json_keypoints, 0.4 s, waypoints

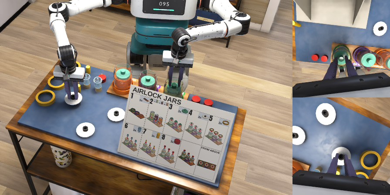R 522 -401 62, 0 1 -100, -5 -100 -1, 22. L 491 63 152, 0 0 -100, -5 -100 0, 29. Base. Camera 1689 -67 1318, -69 0 -73, -4 100 4
{"right": {"points": [521.2, -402.2, 181.5, 522.7, -380.5, 61.7, 520.7, -422.5, 61.4]}, "left": {"points": [490.9, 62.8, 271.9, 489.9, 37.9, 151.9, 492.2, 87.3, 151.8]}, "base": [0.0, 0.0, 0.000]}

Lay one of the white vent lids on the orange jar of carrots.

{"right": {"points": [499.1, -355.0, 259.0, 500.2, -338.1, 139.1, 498.7, -370.5, 138.9]}, "left": {"points": [462.6, 92.7, 315.7, 461.7, 68.0, 195.7, 464.1, 117.3, 195.7]}}
